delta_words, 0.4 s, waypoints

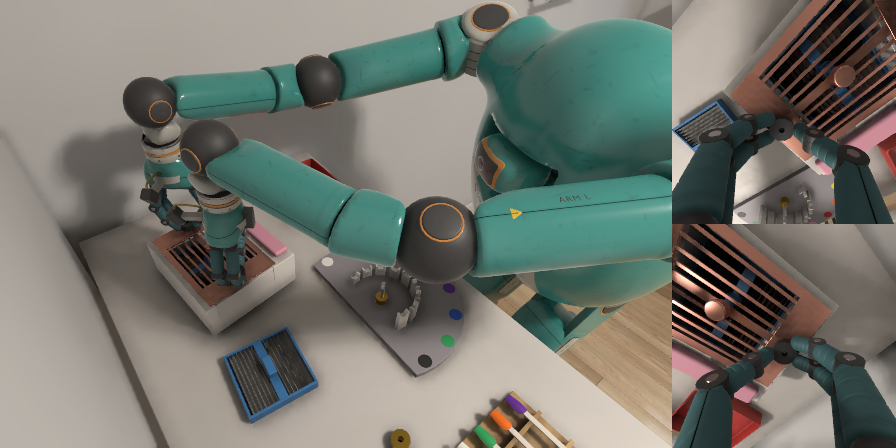R -264 530 555, 0 100 0, -99 0 13, 18, tips 0 -19 145, 12 15 146, -12 16 146. L -153 530 442, 0 100 0, 5 0 100, 18, tips 0 18 145, 12 -18 146, -12 -18 146. Base. Camera 629, 1 69 72, 100 -2 0

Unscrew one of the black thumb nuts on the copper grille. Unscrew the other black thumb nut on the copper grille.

R away 2 ccw 51 close 15t500514495i500487495m500488496 L up 1 ccw 51 close 15t500485494i500510497m500513495 B499500500
